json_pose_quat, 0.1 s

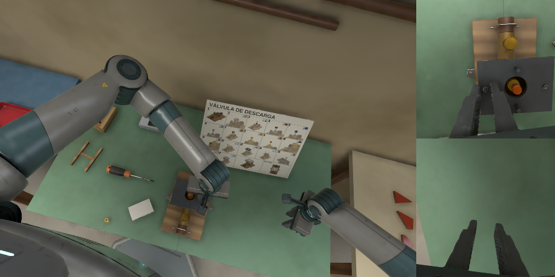R 427 -435 147, 0 0 -100, 99 -12 0, 31. L 385 -127 143, -1 0 -100, -24 97 0, 18. Base. Camera 165 -131 1037, 45 8 -89, 36 -93 10
{"right": {"position": [0.427, -0.435, 0.147], "rotation": [0.001, 0.750, 0.662, -0.002], "gripper": 0.031}, "left": {"position": [0.385, -0.127, 0.143], "rotation": [0.003, 0.121, -0.993, -0.001], "gripper": 0.018}, "base": [0.000, 0.000, 0.000]}

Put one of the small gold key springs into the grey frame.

{"right": {"position": [0.427, -0.434, 0.148], "rotation": [0.002, 0.750, 0.662, -0.002]}, "left": {"position": [0.391, -0.111, 0.181], "rotation": [-0.001, 0.134, -0.991, 0.002]}}
